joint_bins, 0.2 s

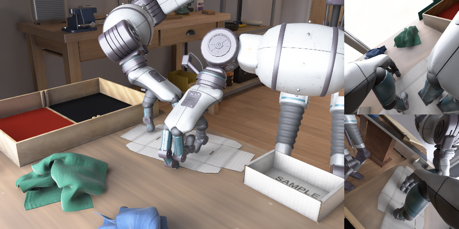R joints 20 61 -10 110 92 -71 -67, 495 -370 22, 1 0 -100, 12 99 0, 63, tips 22 16 153, 30 100 155, 6 100 154. L joints 80 5 -87 93 29 -81 71, 600 -267 13, -11 3 -99, -95 29 11, 35, tips 23 -19 141, 23 -95 143, 8 -54 93. Torso joints 483. Camera 1245 -22 401, -85 -37 -38, -40 92 0

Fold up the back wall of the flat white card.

128 127 126 128 123 130 128 134 128 128 128 128 128 128 128 128 128 127 128 128 128 127 128 129 81 128 128 128 128 128 128 128 128 128 128
